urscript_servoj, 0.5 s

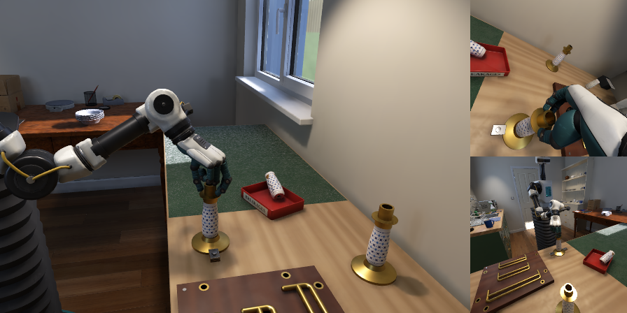R joints 27 10 90 -15 -88 38, 543 -365 163, 0 0 -100, 72 -69 0, 32, tips 15 23 125, 24 70 125, 6 70 125, -10 40 66, -21 39 59. Torso joints 413. Base. Camera 240 -1007 526, 47 80 -37, 87 -49 2
servoj([0.4656, 0.1772, 1.5774, -0.2564, -1.5371, 0.6699])
rq_move(170)
set_thumb([0.015, 0.023, 0.125])
set_index([0.024, 0.070, 0.125])
set_middle([0.006, 0.070, 0.125])
set_ring([-0.010, 0.040, 0.066])
set_little([-0.021, 0.039, 0.059])
set_torso([0.413])
set_base([0.000, 0.000, 0.0000])

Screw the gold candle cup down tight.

rq_move(234)
set_thumb([0.017, 0.046, 0.119])
set_index([0.023, 0.060, 0.123])
set_middle([0.006, 0.058, 0.122])
set_ring([-0.010, 0.040, 0.064])
set_little([-0.021, 0.039, 0.057])
set_base([0.000, 0.000, -0.0002])
